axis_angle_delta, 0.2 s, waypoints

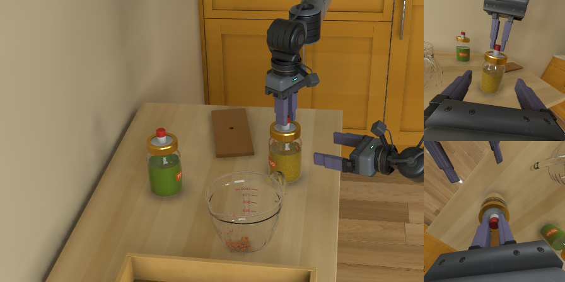R 294 -45 169, 0 0 -100, 94 34 0, 20. L 236 54 115, 49 -86 -10, -87 -50 0, 94. Base. Camera 1065 1208 1003, -36 -78 -52, -89 44 -5

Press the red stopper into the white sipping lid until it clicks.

right position: -0.1 0.1 -0.2; rotation: 0.79 -0.23 0.57 0.2; gripper: 0.0
left position: 0.0 0.1 0.0
base: 0.0 0.0 0.0
